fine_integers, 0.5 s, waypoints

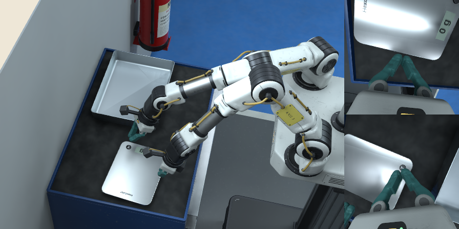R 619 155 74, 42 25 -87, 52 -86 0, 0. L 492 261 63, 30 -3 -95, -9 -100 0, 0. Camera 351 1256 1607, 8 -62 -78, -98 -20 6
61874,15538,7422,-28118,-7831,-7333,0,49232,26102,6337,30867,-1381,4719,0

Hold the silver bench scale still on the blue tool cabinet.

61833,15581,6513,-28113,-7832,-7344,0,49167,26079,5411,30861,-1382,4725,24
